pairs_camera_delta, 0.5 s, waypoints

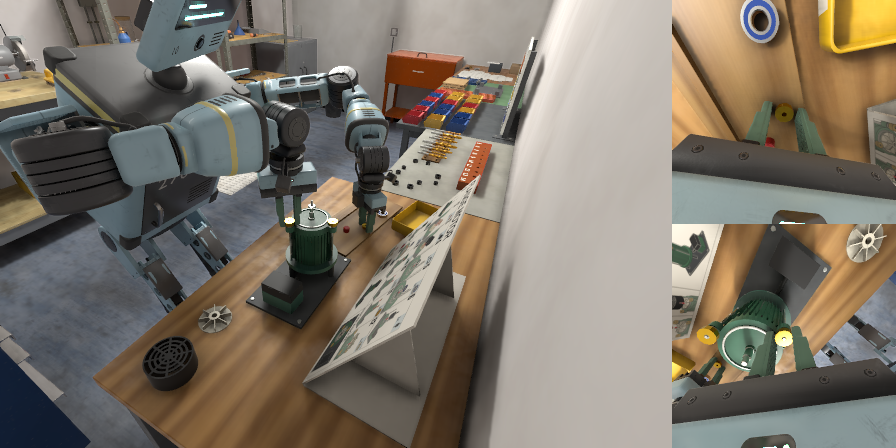R -101 -10 700, -4 81 59, -95 14 -26, 22. L 88 2 960, -4 81 58, 43 54 -73, 32. Base. Camera 579, 4 -81 -58

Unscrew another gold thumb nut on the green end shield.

R: position x=+0 y=+0 z=+0 rotation rx=+2.0 ry=-44.0 rz=-31.5 grip=-10 | L: position x=+1 y=-31 z=-23 | base forward=+0 left=+0 turn_left=+0.0
